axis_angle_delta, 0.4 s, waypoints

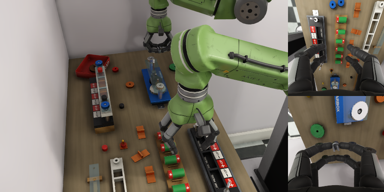R 380 -373 65, 0 0 -100, 100 -8 0, 12, tips 18 -14 131, 18 14 130, -18 5 131, -18 -6 131. L 426 164 150, 0 0 -100, 100 0 0, 55, tips 18 36 146, 18 -36 146, -18 -36 147, -18 36 146. Base. Camera 587 585 683, -11 -74 -66, -98 17 -3

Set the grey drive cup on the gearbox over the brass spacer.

right position: 2.5 12.1 7.1; rotation: 0.00 0.02 -1.00 16.4; gripper: 0.0; thumb: 0.0 0.9 -0.5; index: 0.0 -1.3 -0.6; middle: 0.0 -1.4 -0.8; ring: 0.0 1.3 -0.9
left position: 0.0 0.1 0.0; rotation: -0.99 -0.11 -0.01 0.1; gripper: 5.5; thumb: 0.0 0.0 0.0; middle: 0.0 0.0 0.0
base: 0.0 0.0 0.0
